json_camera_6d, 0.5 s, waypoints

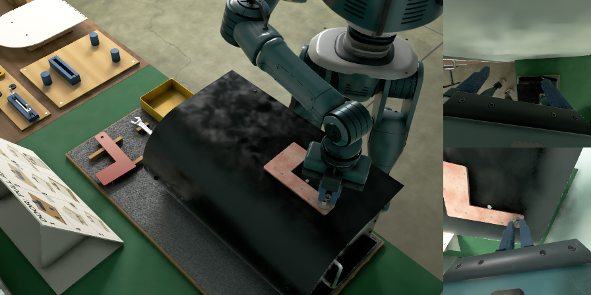R 208 95 977, 1 64 77, 93 27 -24, 12. L 427 -65 716, 27 75 60, -87 46 -19, 110. Base. Camera 1106, 0 -64 -77
{"right": {"position": [0.208, 0.095, 0.977], "rotation": [0.361, -0.718, 0.595, 0.932, 0.270, -0.240], "gripper": 0.012}, "left": {"position": [0.427, -0.065, 0.716], "rotation": [0.416, 0.467, -0.780, -0.867, 0.463, -0.186], "gripper": 0.110}, "base": [0.000, 0.000, 0.000]}

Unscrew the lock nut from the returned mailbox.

{"right": {"position": [0.256, 0.074, 1.008], "rotation": [0.362, -0.715, 0.599, 0.932, 0.272, -0.239], "gripper": 0.000}, "left": {"position": [0.427, -0.065, 0.716], "rotation": [0.416, 0.466, -0.781, -0.867, 0.463, -0.186], "gripper": 0.110}, "base": [0.000, 0.000, 0.000]}
